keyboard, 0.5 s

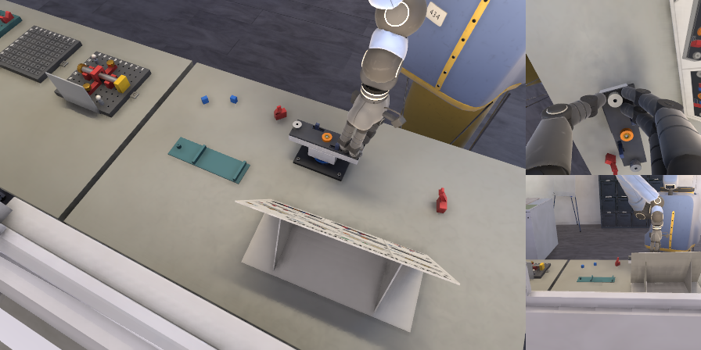R 205 776 563, 0 100 -1, -73 -1 -69, 24, tips 0 -24 177, 15 23 178, -15 23 178. Base. Camera 1746, -5 85 52, 100 6 0

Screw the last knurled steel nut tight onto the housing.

> x24 thumb 0 14 -4 index 0 -10 -3 middle 0 -10 -3
